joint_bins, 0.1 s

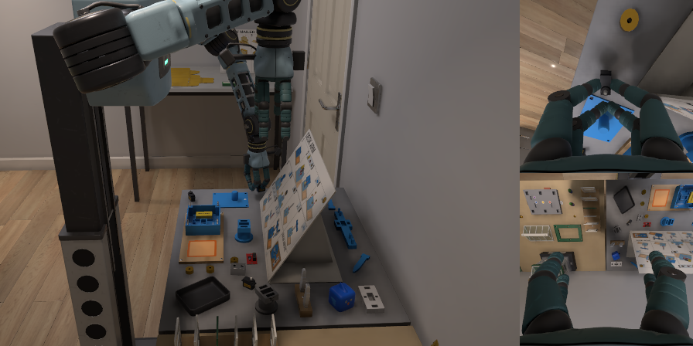R joints 1 96 18 128 -73 101 130, 343 -336 1292, 0 0 -100, 0 100 0, 112, tips 19 -66 131, 19 66 131, -19 66 131, -19 -66 131. L joints 65 49 -125 89 -116 39 -7, 362 286 841, 0 0 -100, 41 -91 0, 8, tips 19 11 130, 19 -13 130, -19 -3 129, -19 7 129. Torso joints 918. Base. Camera 262 -1145 1572, 7 90 -43, 100 -7 2

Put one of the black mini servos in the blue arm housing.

128 128 128 128 128 128 128 255 128 128 128 128 128 128 128 128 128 128 128 128 127 131 132 145 116 139 159 0 128 128 128 128 128 128 128 128 128 128 128 128 128 128 128 128
